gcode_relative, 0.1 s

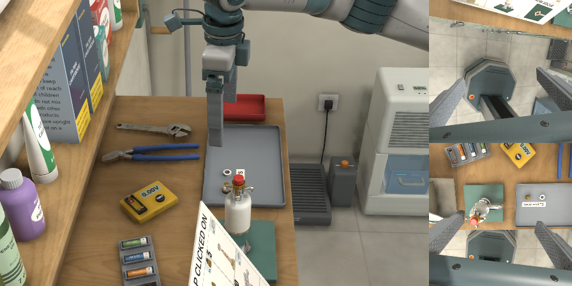R 717 -1 1141, 0 0 -100, 0 -100 0, 128. L 388 419 1067, 9 -41 -91, 40 -82 41, 128. Base. Camera 554 853 1775, 16 -76 -62, -98 -20 -1

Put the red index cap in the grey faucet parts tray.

T2 G91 G1 X3.0 Y-15.9 Z-2.7 A-1.1 B0.5 C-0.1 S128.0
